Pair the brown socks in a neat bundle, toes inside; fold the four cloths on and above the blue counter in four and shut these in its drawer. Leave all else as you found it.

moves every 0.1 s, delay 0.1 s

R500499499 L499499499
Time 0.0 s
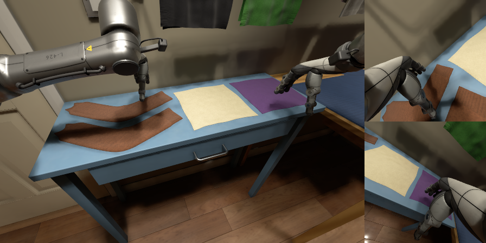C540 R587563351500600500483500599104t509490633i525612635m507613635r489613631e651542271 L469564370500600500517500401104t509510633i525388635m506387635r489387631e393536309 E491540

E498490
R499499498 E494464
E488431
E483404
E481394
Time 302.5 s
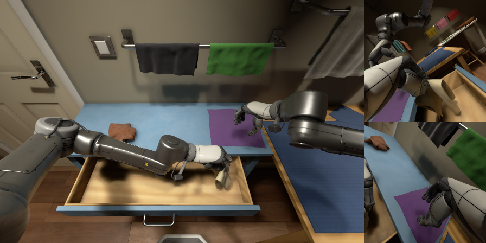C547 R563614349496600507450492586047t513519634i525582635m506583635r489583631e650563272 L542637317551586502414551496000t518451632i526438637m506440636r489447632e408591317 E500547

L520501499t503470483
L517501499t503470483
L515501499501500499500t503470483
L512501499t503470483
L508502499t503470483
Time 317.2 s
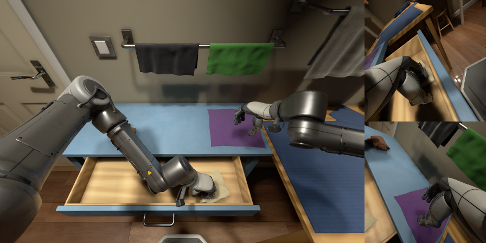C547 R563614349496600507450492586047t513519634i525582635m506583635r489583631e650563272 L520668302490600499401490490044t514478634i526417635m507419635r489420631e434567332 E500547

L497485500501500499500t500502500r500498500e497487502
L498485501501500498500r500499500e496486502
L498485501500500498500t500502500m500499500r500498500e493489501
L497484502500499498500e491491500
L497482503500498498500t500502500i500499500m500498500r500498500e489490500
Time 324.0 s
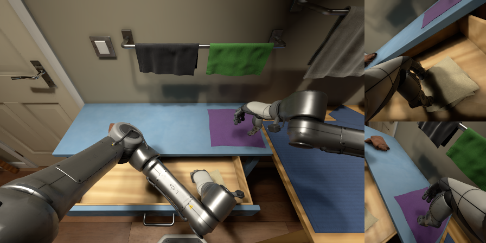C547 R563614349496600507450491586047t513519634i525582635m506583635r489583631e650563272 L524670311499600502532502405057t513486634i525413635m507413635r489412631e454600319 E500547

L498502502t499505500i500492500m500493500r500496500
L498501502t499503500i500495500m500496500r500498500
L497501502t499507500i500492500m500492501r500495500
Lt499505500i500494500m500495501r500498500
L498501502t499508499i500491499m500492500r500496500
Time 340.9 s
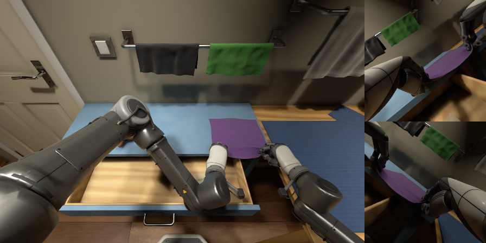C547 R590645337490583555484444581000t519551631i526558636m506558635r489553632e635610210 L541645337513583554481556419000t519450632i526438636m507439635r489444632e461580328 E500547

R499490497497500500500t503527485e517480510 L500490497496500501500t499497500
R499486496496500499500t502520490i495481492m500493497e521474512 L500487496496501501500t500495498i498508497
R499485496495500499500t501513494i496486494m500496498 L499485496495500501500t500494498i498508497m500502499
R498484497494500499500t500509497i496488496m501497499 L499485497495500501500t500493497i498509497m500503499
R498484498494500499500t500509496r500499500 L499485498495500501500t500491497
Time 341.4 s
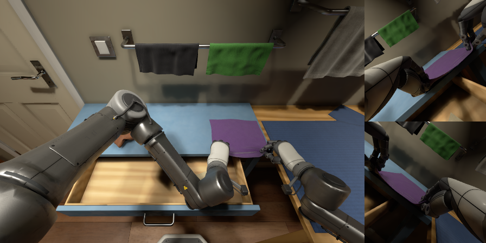C547 R590640336491587549484450585000t519551631i527558636m506558634r489553631e643600215 L541640335511587547480549415000t518451632i525439636m507441635r489445632e459576329 E500547

R499485499494500499500t500511495i496487494m500496498 L499486499494500501500t500490496i498510496
R499486500494500499500t501515493i495484493m500495497 L499485500494500501500t501489496m499504498e496487504
R499486500494500498500t501512495i496487494m500496498 L500485500495500501500t501488495i498511496
R499485501494499498500t500510496i496487495 L500486500495500502500t501489495
R499485501494499499500t501513495i496485494m499495498 L499486501494500502500t501489496
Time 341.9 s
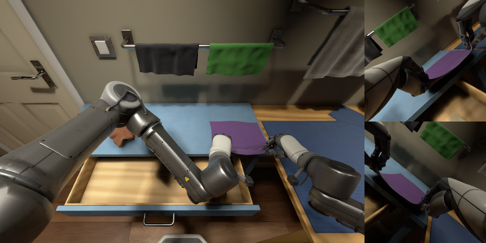C547 R590633335493592539483461590000t519551632i526558636m507558635r489552631e651585224 L541633335509592538479539411000t518451632i525439636m506441634r489445632e457571331 E500547

R499485501494500499500t500510496i497487495m500496498 L499485502493500501500t501489496
R498486501494500499500t500510496m500496498 L499486501493500501500t501489496
R499487502493500498500t500510496 L499488501494500502500t501489496e496488503
R499488502493500498500t500510496 L499489503494500502500t501489496e496487503
R499490504493500499500t500510496 L500490504493500502500t501489495e496490502
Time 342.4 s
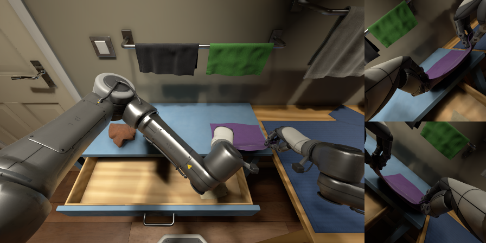C547 R590626336495596528482472594000t519551632i527559637m506558635r489552631e656569234 L541626336506596527478528407000t518451633i525439636m506442634r489445632e453565333 E500547

R499492506493500499500t500510496 L500492506493500501500t501489495e494491502
R499492510492500498500t501511495i496486494m500495498 L499493509492500502500t501489495
R499492512491500498500t501511495 L499492512492500502500t501489496
R499492514492500498500t501515493i495483493m500494497 L499492514492500501500t501487494i498513495m500504498
R499493514492500498500t501518491i494482492m499493496 L499493515492500501500t501489496i498512496m500504499
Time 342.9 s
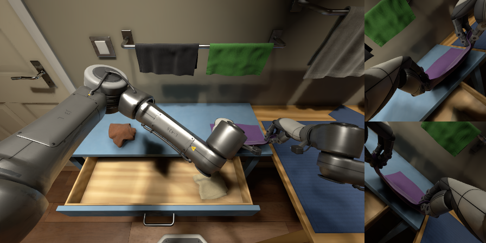C547 R590623340497599513482487597000t519551632i527559636m507558635r489552631e657559245 L542623340503599513477513404000t518451632i525439636m506442634r489445632e450560333 E500547

R499493514493500498500t501516493i495483493m499494497 L499494514493500502500t501489496
R499494513494500499500t500511495i497485494m500495498 L499495513494500502500t501487494i497513495m500504498
R499496511495500499500t500510496i498486495m500496498 L499496511495500501500t501488495i498512495m500504498r500501500
R499497508496500499500t500510496 L499497508496500500500t501488495
R498497504t500510496 L499498504t501488495
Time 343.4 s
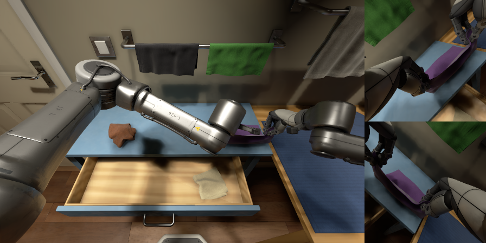C547 R590621347499600501481498598000t519550632i526559637m506557635r489552631e655558256 L541621346500600501477501403000t518451633i526439636m506442635r489446632e447556334 E500547

Rt500510496 Lt501488495
Rt500510496 Lt501488495
Rt500510496 Lt501488495
Rt500510496 L499499499t501488495
Rt500510496 Lt501488495
R499499500t500510496 L499499500t501488495
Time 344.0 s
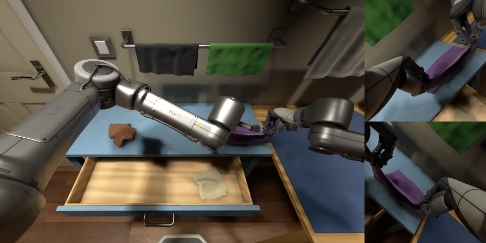C547 R589620348500600501482499598000t519550632i526559637m506557635r489552631e655558258 L541621347500600500477500403000t518451633i526440636m506442635r489446632e447556334 E500547

R500500502499500500500t500510496 L499500502499500501500t501488495
R500501504497500499500t500510496 L500501505498500501500t501488495e502497500
R500501507496500499500t500510496 L500501508497500501500t501488495e501497500
R500502509496500499500t500510496 L500502510496500501500t501488495e500499500
R500503511496500499500t500510496 L500503512495500501500t501488495e500500500
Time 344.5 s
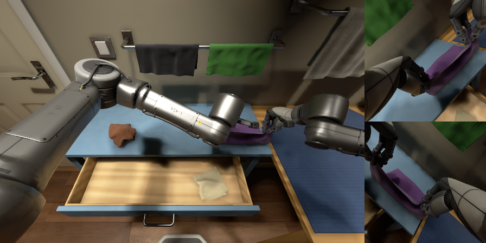C547 R590622350500600496482504598000t519550632i526559637m506557635r489552631e654559261 L542622350499600496477496403000t518451633i526440636m506442635r489446632e447556334 E500547

R500503512495500499500t500510496e494504519 L500503512495500501500t501488495e502499500
R500503513495500499500t500510496 L500503513495500501500t501486494i497512495
R500503512495500498500t501512495i497485494m500496498 L500504514495500501500t501488495i497511496
R500504511495500498500t500510496i497486494 L500504513495500501500t501486494i497512495
R500504511495500499500t500510496 L500504512495500501500t501486494
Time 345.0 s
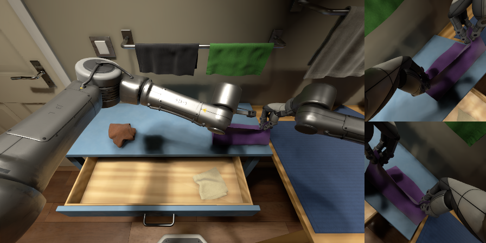C547 R590624357503599487482514597000t519550632i526559637m506557635r489552631e651561269 L542624357496599486477486404000t518451633i526440636m506442635r489446632e448555334 E500547

R501504511495500499500t500510496 L500504512495500501500t501488495
R500505511495500499500t500510496 L501505512496500501500t501488495
R500505511496500499500t500510496 L501506513496500501500t501486494
R500506511496500499500t500510496 L500507513496500501500t501483492i497515494m500506497
R501507511496500499500t500510496 L500507512496500501500t501488495i497511496m500504498
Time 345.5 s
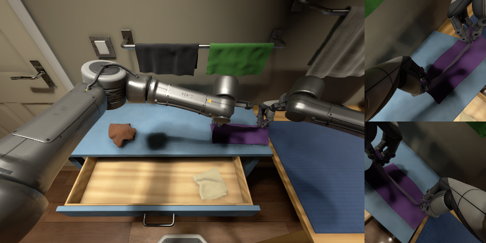C547 R591627363504597478482523596000t519551632i526559637m506558635r489552631e647564277 L543627364494597477477476406000t518451632i526440636m506442635r489446632e452556333 E500547

R500507510495500499500t500510496 L500507511496500501500t501488496
R500507509496500498500t500510496 L500507511496500501500t501488496
R500507509496500498500t500510496 L500507511496499501500t501486494i497513495
R500507508496500499500t500510496 L500507509496500500500t501488495i498512495
R500506507496500499500t500510496 L500507507496500500500t501488495
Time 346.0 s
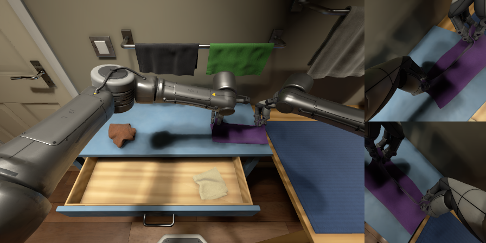C547 R591632368506595469482531593000t519551632i526560637m506558635r489552631e643568285 L543632370492595469478468408000t519450633i525439636m506441635r489446632e457559333 E500547

R499507506496500499500t500510496 L499507506496500501500t501488495e514503498
R499507505496500499500t500510496 L500508506496500501500t501488495e515503497
R500508505496500499500t500510496 L500508506496500501500t501488495
R500508505496500499500t500510496 L499508505496500501500t501488495
R499508504496500499500t500510496 L499508504497500501500t501488495
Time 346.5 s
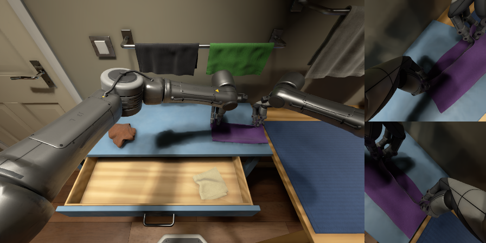C547 R592636371507592462483539591000t519551632i526560637m506558635r489552631e639570290 L544636373491592461478460411000t519450633i526439636m506441635r489446632e462561331 E500547

R499507504496500498500t500510496 L499508504497500501500t501488495
R500506504497500499500t500510496 L500507503497500501500t501489495
R499506503497500499500t500510496 L499505502497500501500t501489495
R500505501497500499500t500510496 L499504501498500501500t501488495
R499503500t500510496 L499503500498500500500t501488495
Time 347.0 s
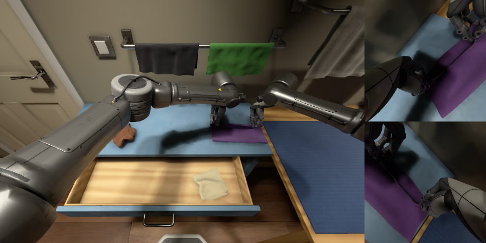C547 R592640373508589455484546588000t519551632i526560637m506558635r489552631e635572295 L544640375489589455479454414000t519450632i526439636m506442635r489446632e468564329 E500547

R499500500t500510496 L499501499499500500500t501488495
Rt500510496 Lt501488495
R499499499500500500500t500510496 Lt501488495
R499499499t500510496 Lt501488495
Rt500510496 Lt501488495
Rt500510496 Lt501488495
Rt500510496 Lt501488495
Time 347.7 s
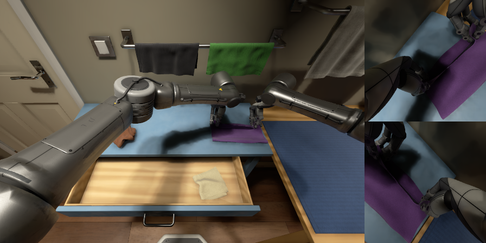C547 R592641373508589454484547587000t519551632i526560637m506558635r489552631e633573296 L544641376489588454479453414000t519450632i526439636m506442635r489446632e470564329 E500547

Rt500510496 L498498499t501488495
Rt500510496 Lt501488495
Rt500510496 Lt501488495
Rt500510496 Lt501488495
Rt500510496 Lt501488495
Rt500507497i497487495m500497498r500501500 Lt500491496i497511496
Rt499501500i498492497m500498499r500504500 Lt500498499i498507498m500502499r500497500
R500498499t498491502i498500498m500503500r500508500 L499498498501500500500t498508501i499501499m500497500r500492500
R500498499501500500500i498500499m501501501r500506500 Lt499508502m500499501r500494500
Rt498489502i498501498m501504500r500507500 L498498499501500500500t498510502i499498500m500496501r500494500
R499498499502500500500t499494501i500502500m500502500r500503500 L498498499501500499500t499505501i500498500m500499500r500498500
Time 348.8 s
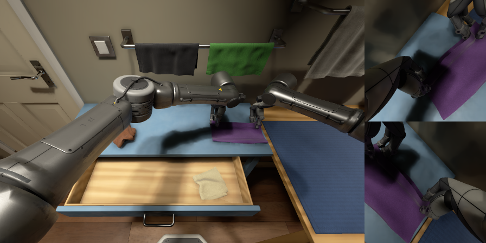C547 R592641373508589455484546587001t517543634i525560635m507560635r489559631e634573296 L544641376489589455479454414001t517458634i525440635m507440635r489440631e469564329 E500547

R499497499t499495500i500504500m500504500r500505500 L498498498502500499500t499505500i500496500m500496500r500496500
R499497499502500500500t500499500i500502500m500501500r500502500 L499498498t500501500i500499500m500499500r500499500
Rt500497500i500504500m500504500r500504500 L499497499502500500500t500502500i500497500m500497500r500497500
R499498500502500501500t500499500i500502500m500502500r500502500 L499497500502500499500
R499498501502500501500t499497500i500504500m500504500r500504500 L499498501502500499500t500503500i500497500m500496500r500496500
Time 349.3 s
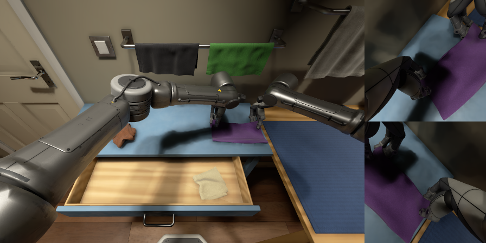C547 R592640374508590457484543589012t516536634i524564635m507564635r489565631e635573295 L544640376489590458479456412011t516463635i525436635m507436635r489435631e467564330 E500547

R498498501502500500500i500502500m500502500r500502500 L499498501502500499500m500498500r500498500
R498498502502500500500t499497500i500503500m500504500r500504500 L500497502503500499500t500503500i500497500m500497500r500497500
R498497502503500500500m500502500r500502500 L500497503503500499500
R499497502503500500500t499497500i500503500m500503500r500503500 L500497502503500500500t500503500i500497500m500497500r500497500
R499497502503500501500i500503500m500502500 L500497501503500500500
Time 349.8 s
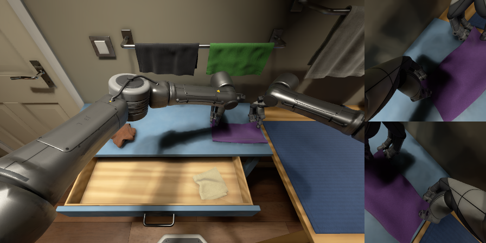C547 R592640375507592461483539590020t516533634i524568635m507569635r489569631e635573294 L544639378491592462478461411019t516467634i525432635m507432635r489431631e466564330 E500547

R499496502504500501500t499497500i500503500m500503500r500503500 L500497500503500499500t500503500i500497500m500497500r500497500
R498496501504500501500i500502500 L499497500503500499500
R498495499504500501500t499497500i500503500m500503500r500503500 L498496499504500499500t500503500i500497500m500497500r500497500
R499494499505500500500 L498494499505500498500
R500493498505500500500t499497500i500503500m500503500r500503500 L498493498505500498500t500503500i500497500m500497500r500497500
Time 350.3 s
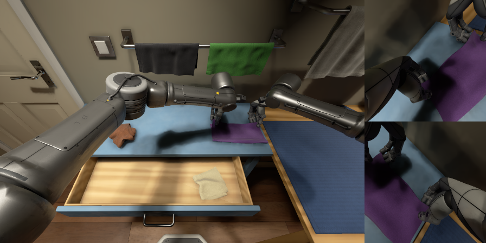C547 R591638377506594468483533593028t515529634i525573635m507573635r489573631e636573292 L544638379492594468478467408027t515471634i525428635m507428635r489427631e464563330 E500547

R499492498505500501500t500498500 L499491498506500499500
R500491498506500501500t499497500i500503500m500503500r500503500 L499490498506500499500t500503500i500498500m500497500r500498500e496493502
R500489498507500501500t500499500i500501500m500501500r500501500 L499489498506500498500t500501500
R499489497507500501500t499497500i500503500m500503500r500503500 L498489497506500498500t500503500i500497500m500498500r500497500
R499489497506500501500t500499500i500501500m500501500r500501500 L498489497506500498500t500501500i500498500r500498500
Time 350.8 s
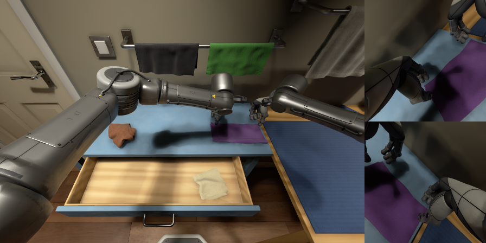C547 R592634377504598478482522596034t514526634i525576635m507576635r489577631e640572288 L544634379494597478477477405033t515474634i525425635m507424635r489424631e459560332 E500547

R500489497505499502500t499496500i500503500m500503500r500503500 L499490497505500498500t499503500i500497500m500498500r500497500
R501488495505499502500i500503500m500503500r500503500 L498490496505501498500t500501500i500499500r500499500
R503487491506498502500e510490486 L497490495505503498500t499503500i500498500m500497500r500498500
R504486487506496502500t500500499i500500501m499500500r500499500 L497490492505505498500t500501500m500498500
R506486483506494502500t500498500i500501500m500501500r500501500 L496489489505507498500t499503500i500497500m500498500r500497500
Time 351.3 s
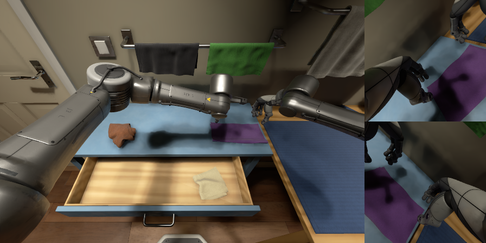C547 R593628374502599489479511597042t514522634i525580635m507580635r489581631e644569281 L544629377497599488474488404040t514477634i525421635m507421635r489420632e454558333 E500547

R507485481506493502500t500499500i500499500m500500501r500500499 L495489487505508498500t500501500i500499500r500499500
R509485479506493502500t500498500i500501500m500502500r500502500 L494489486504508498500t499503500i500498500m500498500r500498500
R509485478506492502500t500499500m500501500r500501500 L494490485504509498500t500501500
R509486478506492502500r500501500 L494490486504510498500t500503500i500497500m500497500r500497500e485494501
R509486477505492502500 L494491486504510498500t500501500i500499500m500499500r500499500
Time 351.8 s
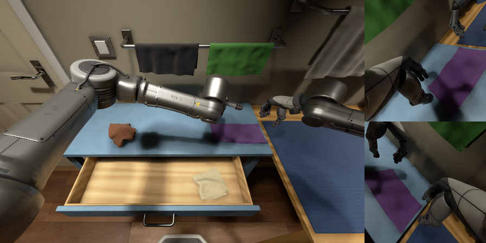C547 R597621365499600501466499594045t514520634i525581636m506582635r489582631e652560268 L542624371500600498459498409045t514479634i525418635m507418635r489418632e445556334 E500547

R509487478505492502500i500501500m500501500r500501500 L495491486503509498500t500503500i500498500m500498500r500498500
R508488480504493502500m500500499 L495492487503508499500t500501500i500499500r500499500
R507490483503494501500t500499500i500501500m500501500 L496493489503507499500t499503500i500497500m500497500r500497500
R506492485502495501500 L496494491502506499500t499506500i500494500m500495500r500494500
R504495490502497501500 L497496493501504499500t499506500m500495500r500494500
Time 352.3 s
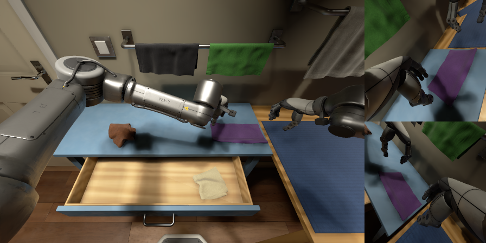C547 R602615356496600508454491588046t513520634i525582636m507582635r489583631e656546255 L540620366502600504446505416052t513483634i525415635m507415635r489414632e437554334 E500547

R501497495
hold
hold
L500500499500501500500r500501500
L502500499500503500500t500502500i500498500m500498500r500499500
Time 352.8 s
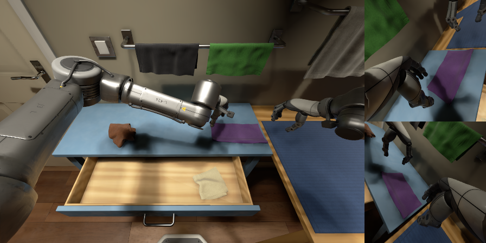C547 R602615354495599510453489587047t513519634i525582636m507583635r489583631e656542252 L540619365503600504444505418061t512488634i525411635m507411635r489409632e435554334 E500547

L505501500500506500500t500501500i500499500m500499500
L508502500500508500500t500502500i500498500m500498500r500497500
L510503500500510501500t500502500i500498500m500498500
L511504500499511501500t500503500i500497500m500497500r500498500
L512504501499512500500
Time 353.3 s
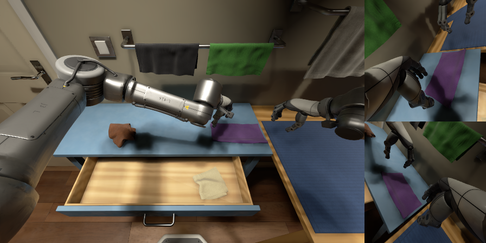C547 R602615354495599510453489587047t513519634i525582636m507583635r489583631e656542252 L544621365502600504433504426066t512490634i525408635m507408635r489407632e438554334 E500547

L513505501500513500500t500502500i500498500m500498500r500498500e513497501
L514505500500514500500t500502500i500498500m500498500r500498500e516494501
L515506500500514500500t500502500i500498500m500498500r500497500
L515506501500515500500t500502500i500498500m500498500
L514508501500515500500t500502499i500498500m500498500r500498500
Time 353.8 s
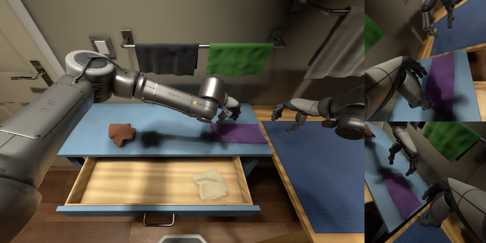C547 R602615354495599510453489587047t513519634i525582636m507583635r489583631e656542252 L552625366502600502417503445072t511493634i525405635m507405635r489404632e444551334 E500547

L515507500500514500500t500503499i500498500m500498500r500498500
L514507500500514500500i500498500m500498500r500498500
L514506500500514500500t500501500i500499500r500499500
L513507501500513500500t500502500i500498500m500498500r500498500
L511507501500512501500t500501500i500499500m500499500r500499500
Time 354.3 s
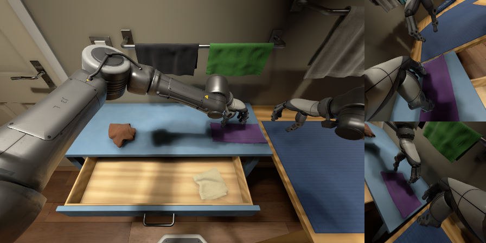C547 R602615354495599510453489587047t513519634i525582636m507583635r489583631e656542252 L560629367502600501405502469078t511496633i525402635m507402635r488402632e454548334 E500547

L510507500500511501500t500502500i500497500m500498500r500498500
L509507499500510500500t500501500i500499500m499499500r500499500
L506507499500508500500t500503500i500497500m499497500r500497500
L504507498500506500500i500498500m500498500
L503507498500505500500
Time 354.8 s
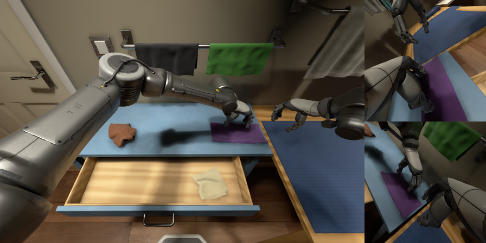C547 R602615354495599510453489587047t513519634i525582636m507583635r489583631e656542252 L565634367501600500401501487084t511499633i525399635m506399635r488398632e463552332 E500547

L502508498500505500500
L502509499500504500500
L502509499500504500500
L501509498501503500500
L500508499501503500500
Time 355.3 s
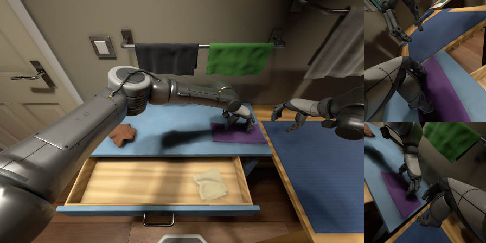C547 R602615354495599510453489587047t513519634i525582636m507583635r489583631e656542252 L567639367501600500400501495085t510500633i525398635m507399635r488398632e466559331 E500547

L500509498500503500500
L501508499500502500500e508509495
L500505499e507504497
L500503499500501500500
hold
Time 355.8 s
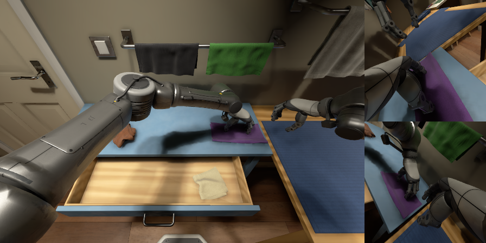C547 R602615354495599510453489587047t513519634i525582636m507583635r489583631e656542252 L567643367500600500400500498085t510500633i525398635m507399635r488398632e469563330 E500547

L499500498
hold
Lm500499500
L498499499
L497499499
L495499499501499500500
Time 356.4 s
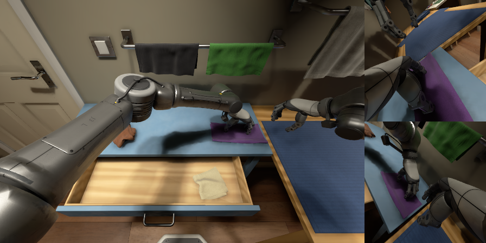C547 R602615354495599510453489587047t513519634i525582636m507583635r489583631e656542252 L567643367501600500400501499085t510500633i525398635m507398635r488398632e469564329 E500547

L492500499501498500500
L490500499500497500500
L488499500500496500500
L488499501500496500500m499502501
L487499501500495500500
